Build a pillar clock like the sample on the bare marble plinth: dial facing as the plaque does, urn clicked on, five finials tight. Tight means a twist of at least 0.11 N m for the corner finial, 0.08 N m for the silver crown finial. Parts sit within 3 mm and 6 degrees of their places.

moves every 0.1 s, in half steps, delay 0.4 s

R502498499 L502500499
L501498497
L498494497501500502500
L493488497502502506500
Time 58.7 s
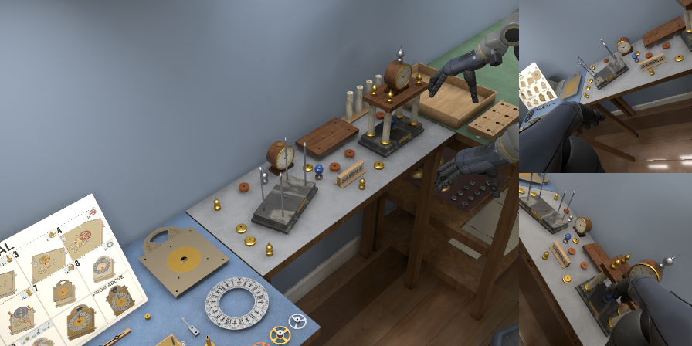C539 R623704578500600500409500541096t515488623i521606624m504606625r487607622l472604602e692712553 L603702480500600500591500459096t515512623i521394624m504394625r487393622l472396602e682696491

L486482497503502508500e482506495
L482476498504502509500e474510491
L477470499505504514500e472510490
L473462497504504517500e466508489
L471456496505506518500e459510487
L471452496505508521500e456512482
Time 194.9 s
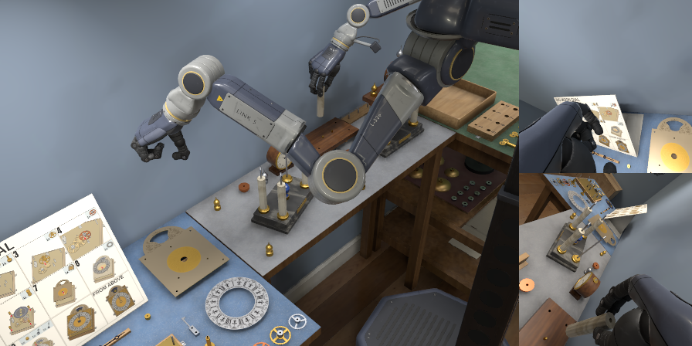C539 R532709606483598512427496432013t515533624i524561625m506562625r490543555l478542551e632636633 L437666474500600500599500487025t516481607i516426608m506457574r490460566l479461560e523651434

R452462416499520501500e435524473
R454464417499520501500e428518466
R454464417500520500500
R456464421501518501500
R459466427500516503500
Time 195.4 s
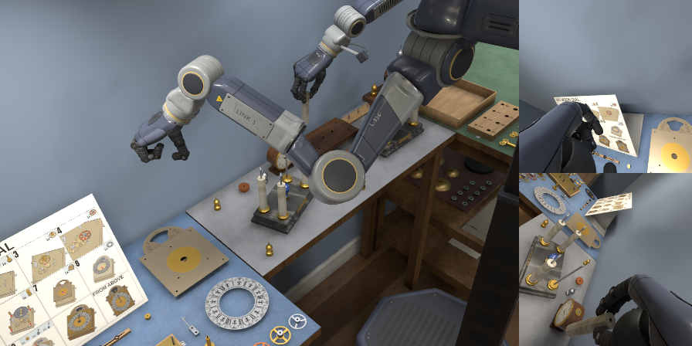C539 R518699583484597516415495447013t515533624i524561625m506562625r489543555l478542551e612626631 L437666474500600500599500487025t516481607i516426608m506457574r490460566l479461560e523651434

R468474441499512501500e442494457
R480490460500508500500e458494466
R492500479
R500502492500502503500
hold
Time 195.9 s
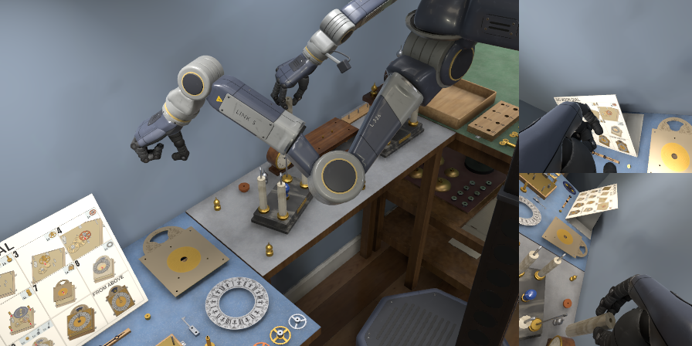C539 R506690561486597518408494461013t515533624i524561625m506562625r489543555l478542551e592629620 L437666474500600501599500487025t516481607i516426608m506457574r490460566l479461560e523651434

R504500501500500500500
hold
hold
R504500498497500500500
R506504500494500497500
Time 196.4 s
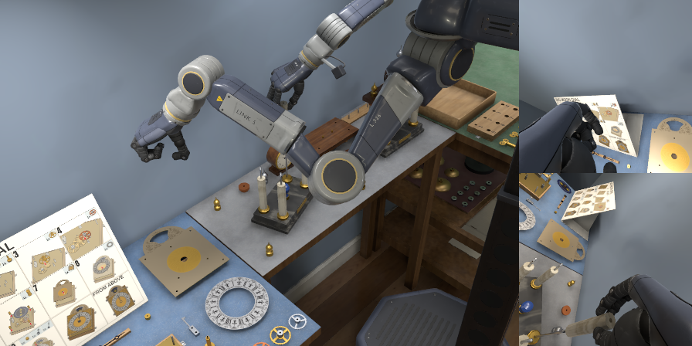C539 R503690557486597519407494464013t515533624i524561625m506562625r489543555l478542551e587629615 L437666474500600500599500487025t516481607i516426608m506457574r490460566l479461560e523651434

R506508500
R503508500
R504508498
R504506498
R503504500
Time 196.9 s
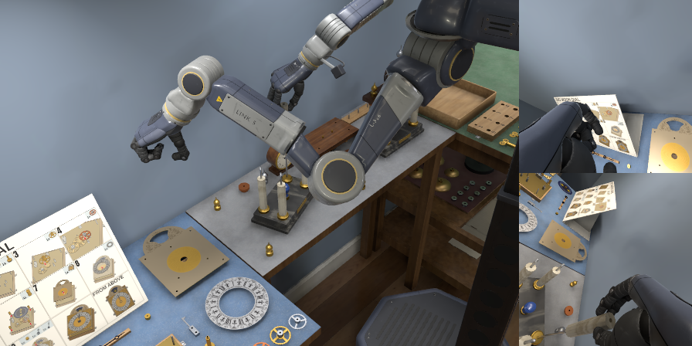C539 R503691557488598517407495465013t515533624i524561625m506562625r489543555l478542551e587630615 L437666474500600501599500487025t516481607i516426608m506457574r490460566l479461560e523651434

hold
hold
hold
R506500500
R506502497
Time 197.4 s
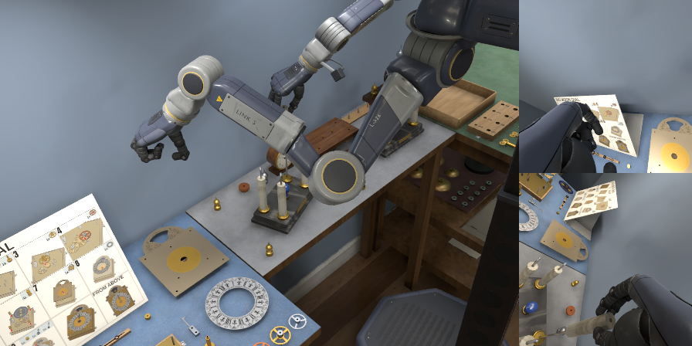C539 R503694556488598517407495465013t515533624i524561625m506562625r489543555l478542551e587631615 L437666474500600501599500487025t516481607i516426608m506457574r490460566l479461560e523651434

R504506498
R503510500
R502510504497500500500
R502508507496500499500
R503504506
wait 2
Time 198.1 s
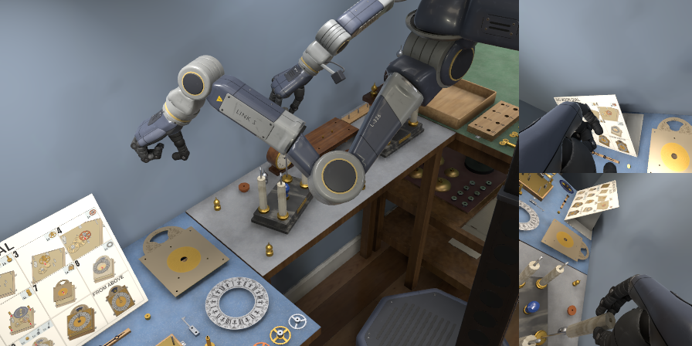C539 R503695556488598517407495465013t515533624i524561625m506562625r489543555l478542551e587632614 L437666474500600501599500487025t516481607i516426608m506457574r490460566l479461560e523651434

hold
R503506500497500500500
R503514503
R502522504
R503528503
R503540500e498520490
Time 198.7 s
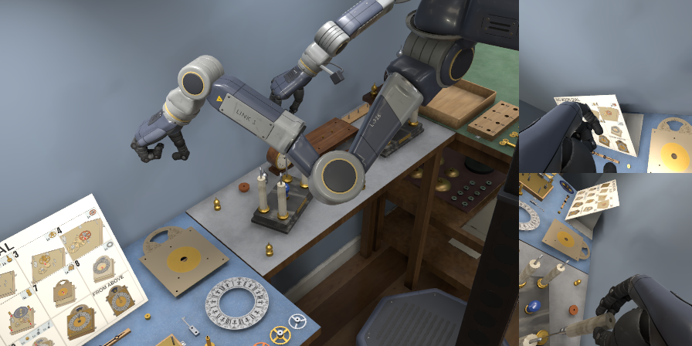C539 R503697557489598515407495465013t515533624i524561625m506562625r489543555l478542551e588633615 L437666474500600501599500487025t516481607i516426608m506457574r490460566l479461560e523651434

R503548500t500519493i498489496e497520489
R503558500
R503564500
R504564501
R503558503
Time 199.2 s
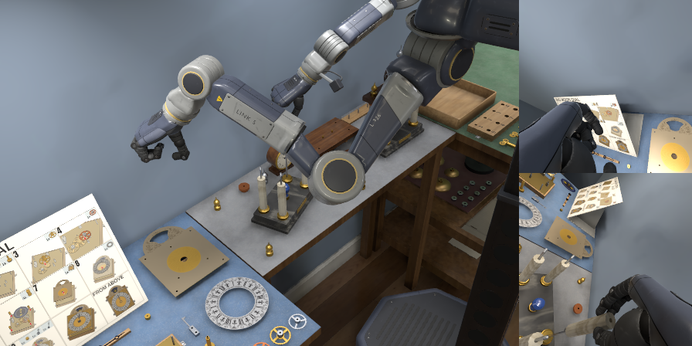C539 R503704557489598514407494465013t515533624i524561625m506562625r489543555l478542551e588638614 L437666474500600501599500487025t516481607i516426608m506457574r490460566l479461560e523651434

R501548501t501520492m500490495e498520485
R501538501
R501526501t501521492m500490496
R503516503t501523491i498489496m499490496
R503506503t501524490i498488495m499489495
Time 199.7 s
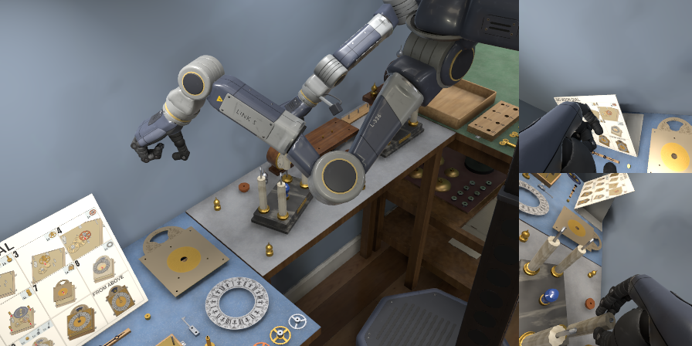C539 R503721557489598514407495465013t515533624i523561625m506562625r489543555l478542551e589647609 L437666474500600501599500487025t516481607i516426608m506457574r490460566l479461560e523651434

hold
R501500501
Rt502525490i498487495m500488495
Rt501520493i498490497m500491496
Rt500507498i499497499m500497499
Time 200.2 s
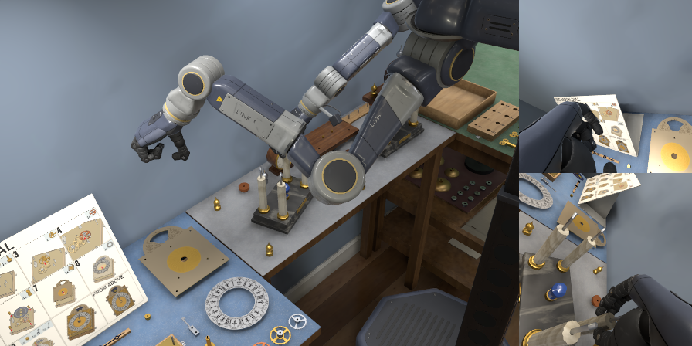C539 R503728557489598514407494465013t515533624i524560625m506562625r489543555l478542551e589650607 L437666474500600501599500487025t516481607i516426608m506457574r490460566l479461560e523651434

Rt500499500i500501500m499501500
Rt500498500i500502500m499502500
Rt500497500i500503500m500503500
R504496501t500497500i500504500m500504500
Rt500488500i500512500m500511500r500498504l501498503
R504498498l500499503
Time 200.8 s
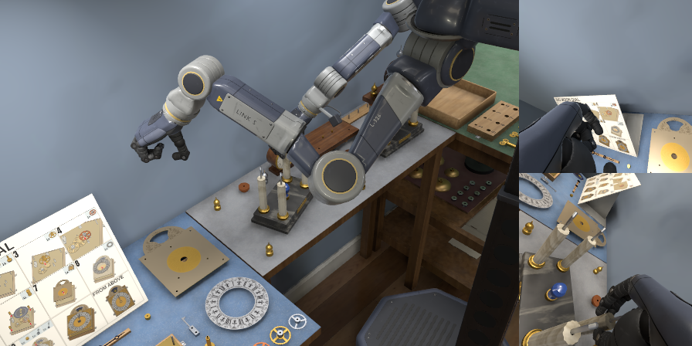C539 R503728557489598514407494465015t515532624i524561625m506563625r489543555l478542551e589650607 L437666474500600501599500487025t516481607i516426608m506457574r490460566l479461560e523651434

Rt500492500r500498507l501498505
Rr500500504
Rr500500502
Rr500500502l500500502
R503496500
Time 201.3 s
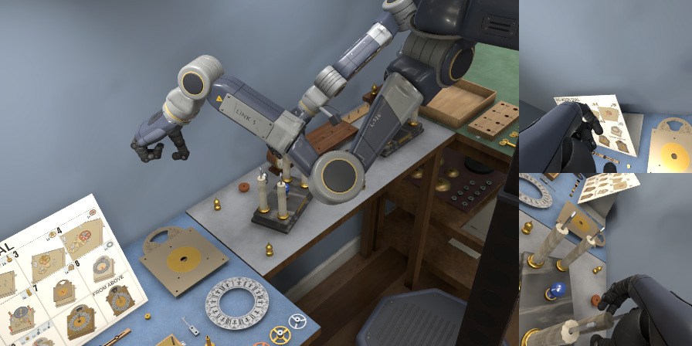C539 R503728557489598514407494465036t515521624i524572625m506573625r490542558l478540553e589650607 L437666474500600501599500487025t516481607i516426608m506457574r490460566l479461560e523651434

R503486500r500500502l500500502
R504474501r500500502
R503466506l501500501
R502464510499500499500l501500501
R501474534497498497500r500499501
R505484562496496496500e511460532
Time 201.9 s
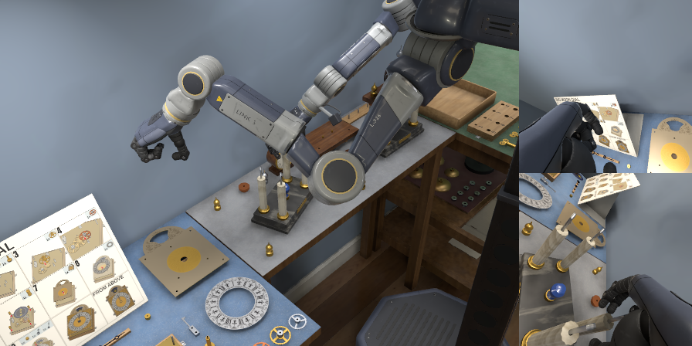C539 R503727557489598514407494465041t515518624i524575625m506575625r490541564l478539558e589650608 L437666474500600501599500487025t516481607i516426608m506457574r490460566l479461560e523651434

R523490584494494495500e529456545
R544492592491492495500e546458553
R565496586491490495500e560462555
R577496579494490495500e570470551
R581494574494492495500e577482543
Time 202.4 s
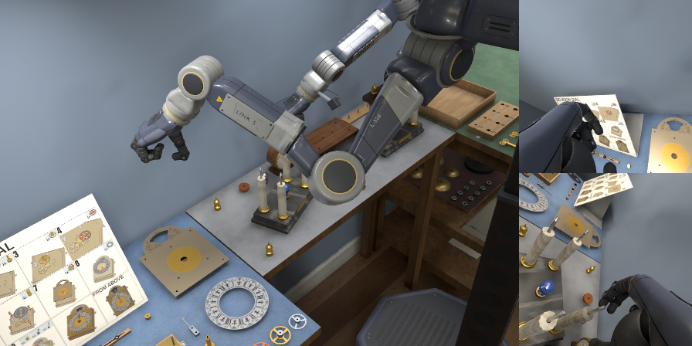C539 R503720564491599512407495463042t515518624i524575625m506575625r490540566l479539559e591643614 L437666474500600501599500487025t516481607i516426608m506457574r490460566l479461560e523651434

R581494574493492493500
R578496574491490492500
R577496576491488492500
R577498579491490492500e582526505
R577498579491490492500e569518501
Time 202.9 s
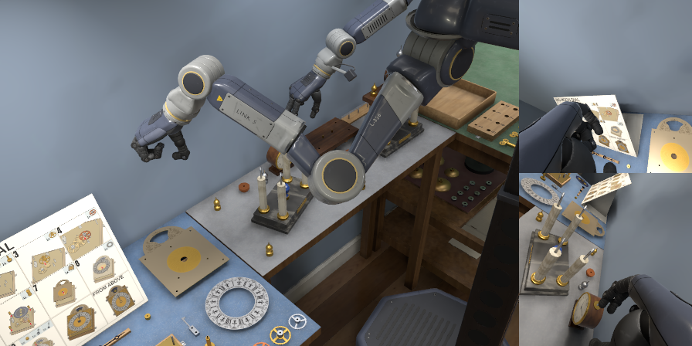C539 R520719588494600505410497456042t515518624i524575625m506575625r490540566l479539559e609634628 L437666474500600501599500487025t516481607i516426608m506457574r490460566l479461560e523651434

R574500579493490493500e559514497
R574504579494492492500e548514495
R577512576494494492500e541512494
R579520570494496495500e539514493
R581532563e542518487
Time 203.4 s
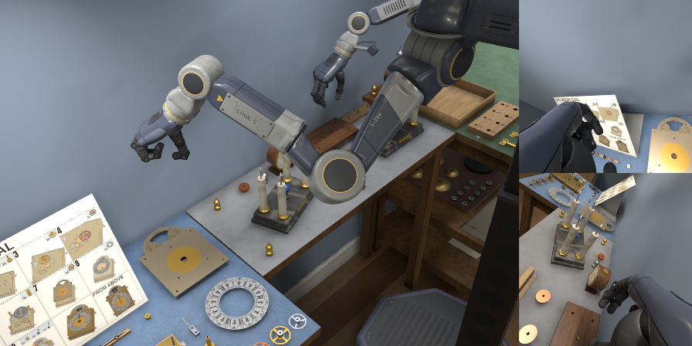C539 R541718609501600496414499448042t515518624i524575625m506575625r490540566l479539559e634639632 L437666474500600501599500487025t516481607i516426608m506457574r490460566l479461560e523651434

R580544557501502501500e547524481
R580556549504506504500e550530475
R578564542507508507500e545536471
R570572537510510507500e538540467
R564578531510512507500e528542466
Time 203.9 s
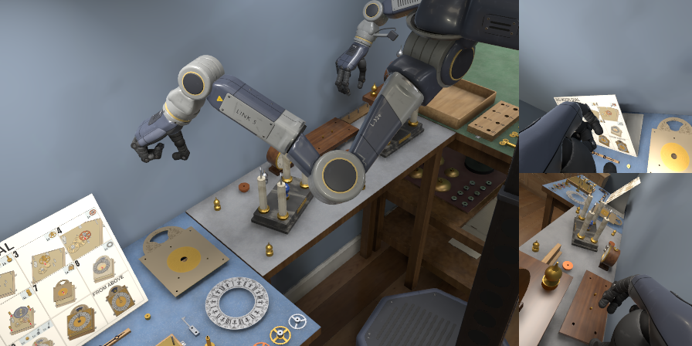C539 R562722629506599491417500444042t515518624i524575625m506575625r490540566l479539559e648644629 L437666474500600501599500487025t516481607i516426608m506457574r490460566l479461560e523651434

R554578527510512504500
R542574525510512501500
R526560516507508501500
R514542508506504500500
R506520503
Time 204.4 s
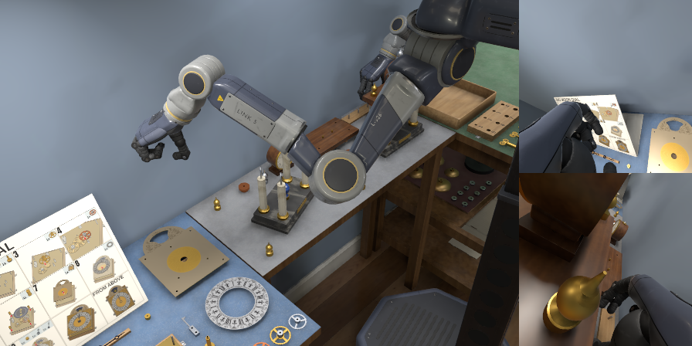C539 R582741641499600498413498452042t515518624i524575625m506575625r490540566l479539559e660654621 L437666474500600501599500487025t516481607i516426608m506457574r490460566l479461560e523651434

R503506500
R501500499500502500500
hold
hold
hold
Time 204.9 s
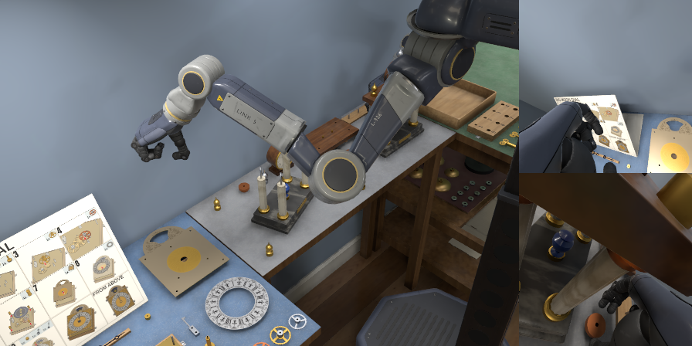C539 R588755645499600503410500457042t515518624i524575625m506575625r490540566l479539559e659662615 L437666474500600500599500487025t516481607i516426608m506457574r490460566l479461560e523651434

hold
R501498499
R500498497
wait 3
R503508500
R503516500499498501500
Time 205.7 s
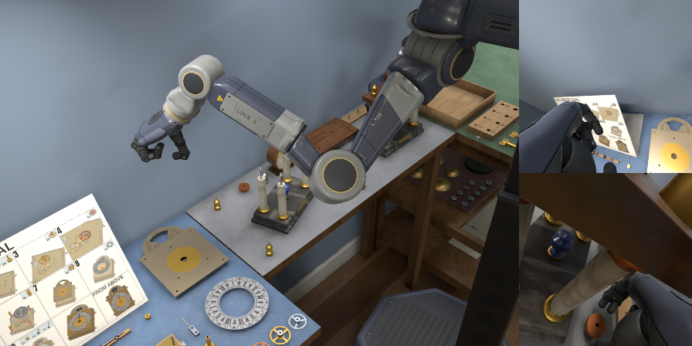C539 R588756645499600503409500458042t515518624i524575625m506575625r490540566l479539559e659662615 L437666474500600500599500487025t516481607i516426608m506457574r490460566l479461560e523651434

R503518500
R503514500500500500500
R501508499
hold
hold
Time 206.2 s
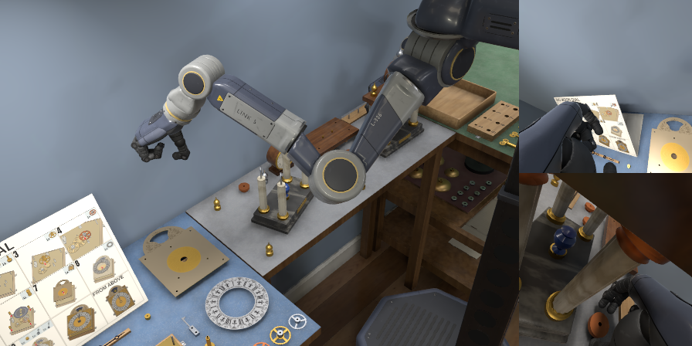C539 R588758645498600503410500457042t515518624i524575625m506575625r490540566l479539559e658663615 L437666474500600500599500487025t516481607i516426608m506457574r490460566l479461560e523651434

hold
Rt500504500i500496500m500496500
hold
Rt500504500i500496500
Rt500503500i500496500m500496500
Rt500503500i500496500
Rt500503500i500496500m500496500
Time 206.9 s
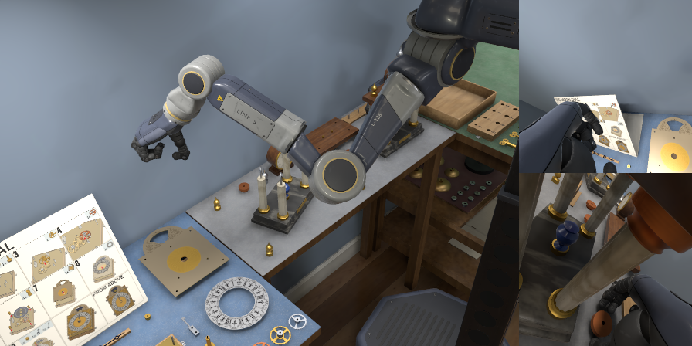C539 R588760645499600503410500457040t515519624i524574625m506574625r490540566l479539559e656664614 L437666474500600500599500487025t516481607i516426608m506457574r490460566l479461560e523651434

Rt500499500i500496500m500496500
Rt500501500i499500500m500501500
Rt501507499i499498500m500499500r500500499l500500499
Rt501513498i499497499m500497499r500500497l500500497
Rt501515497i499494498m500494498l501500497
Rt501513497i499493498r500500497
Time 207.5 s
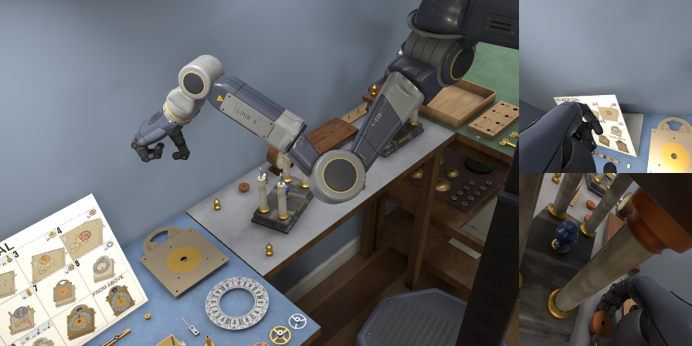C539 R588760645499600503410500457030t515523624i524567625m506568625r490540566l479539559e656664614 L437666474500600500599500487025t516481607i516426608m506457574r490460566l479461560e523651434

R501490499t501513497i499491498m500493498r500500497l501501498
R500474497500498500500l501500498e512482511
R493454493499494501500r500500497l500500498e515472519
R481434488499488501500t501514497i499492498r500501497l500500498
R468420482497484500500
